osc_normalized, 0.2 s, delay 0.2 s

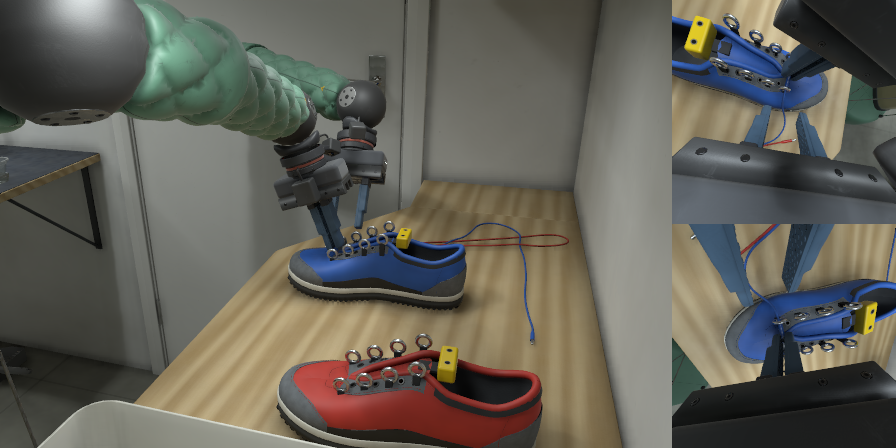R 723 235 84, 34 -6 -94, 93 -12 34, 4. L 732 306 90, -7 -55 -83, -99 12 0, 36. Base. Camera 862 -610 467, -15 91 -38, 99 15 -1

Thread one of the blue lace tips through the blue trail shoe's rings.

[0.002, -0.002, -0.001, 0.000, 0.000, 0.000, 0.99, 0.002, 0.008, 0.006, 0.000, 0.000, 0.000, 0.34, 0.000, 0.000, 0.000]
